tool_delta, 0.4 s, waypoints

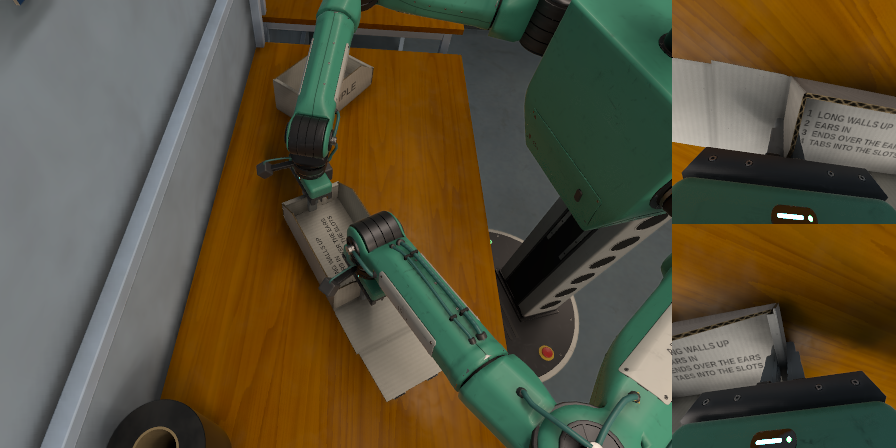R -36 769 545, -1 100 0, -46 0 89, 9. L 76 774 335, -1 100 0, -46 0 89, 3. Base. Camera 789, 2 84 54, 100 -3 0

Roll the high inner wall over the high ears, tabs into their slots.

R500501522500498500498 L499498497500500500514 B500500500
